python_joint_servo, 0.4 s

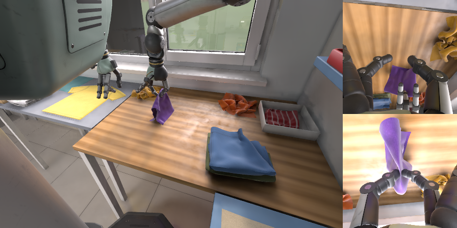R joints 77 32 -100 101 -71 -18 83, 497 -130 131, 9 3 -100, 28 96 6, 0, tips 0 -8 143, 23 102 130, 0 10 145, -23 104 128. L joints 92 25 -116 97 -57 -1 -35, 522 84 160, 4 -12 -99, 96 -28 8, 28, tips 0 24 145, 23 -98 133, 0 -22 147, -23 -103 129. Torso joints 836. Base. Camera -160 -244 482, 81 8 -58, 6 -100 -5
right.servo_j([1.350, 0.561, -1.750, 1.760, -1.245, -0.315, 1.457])
right.gripper.move(0.000)
right.move_thumb(0.000, -0.008, 0.143)
right.move_index(0.023, 0.102, 0.130)
right.move_middle(0.000, 0.010, 0.145)
right.move_ring(-0.023, 0.104, 0.128)
left.servo_j([1.609, 0.429, -2.026, 1.690, -0.999, -0.020, -0.617])
left.gripper.move(0.028)
left.move_thumb(0.000, 0.024, 0.145)
left.move_index(0.023, -0.098, 0.133)
left.move_middle(0.000, -0.022, 0.147)
left.move_ring(-0.023, -0.103, 0.129)
torso.move(0.836)
base.move(0.000, 0.000, 0.000)

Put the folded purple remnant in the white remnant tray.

right.servo_j([1.517, 0.639, -1.807, 1.901, -1.253, -0.246, 1.533])
right.move_thumb(0.000, -0.003, 0.141)
right.move_index(0.023, 0.105, 0.127)
right.move_middle(0.000, 0.001, 0.141)
right.move_ring(-0.023, 0.103, 0.129)
left.servo_j([1.612, 0.429, -2.025, 1.692, -1.001, -0.019, -0.616])
left.gripper.move(0.029)
left.move_thumb(0.000, 0.025, 0.145)
left.move_index(0.023, -0.103, 0.129)
torso.move(0.835)
